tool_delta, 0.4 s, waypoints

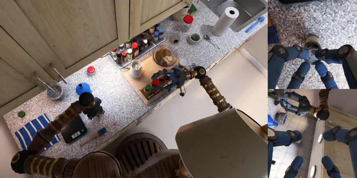R 171 1002 401, -97 0 -25, -10 -91 40, 67, tips 0 -43 179, 43 0 179, 0 43 179, -43 0 179. L -223 1213 271, 0 100 0, -95 0 32, 22, tips 0 21 177, 23 0 178, 0 -21 177, -22 0 178. Base. Camera 1333, 3 94 34, 100 -3 0

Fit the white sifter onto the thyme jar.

R500500500500500500501t500500500i500500500m500500500r500500500 L500500514500500500485t500495498i491500496m500506496r509500496 B500500500
